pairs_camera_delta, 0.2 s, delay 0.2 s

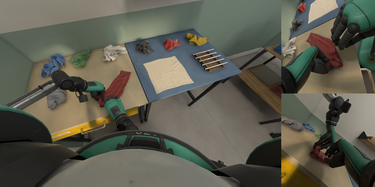R -166 60 510, -35 -7 93, -44 -87 -23, 5, tips 15 37 124, 21 57 125, 4 57 125, -13 57 121, -27 60 109. L -238 26 552, -16 61 78, -70 49 -53, 3, tips 15 -32 126, 17 -51 125, 4 -50 126, -13 -47 121, -28 -48 110. Base. Head 5 57. Camera 1321, -1 -47 -88

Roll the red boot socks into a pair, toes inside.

R: grip=+1 thumb thumb_x=+0 thumb_y=+0 thumb_z=+0 index index_x=+0 index_y=+0 index_z=+0 middle middle_x=+0 middle_y=+0 middle_z=+0 ring ring_x=+0 ring_y=+0 ring_z=+0 little little_x=+0 little_y=+0 little_z=+0 | L: position x=+12 y=-6 z=+7 rotation rx=-10.1 ry=-8.2 rz=+7.4 grip=-3 thumb thumb_x=+3 thumb_y=-27 thumb_z=-10 index index_x=+3 index_y=+14 index_z=-5 middle middle_x=+1 middle_y=+7 middle_z=-4 ring ring_x=+0 ring_y=+0 ring_z=+0 | base forward=+0 left=+0 turn_left=+0.0 | head pan=-0.1 tilt=+0.0
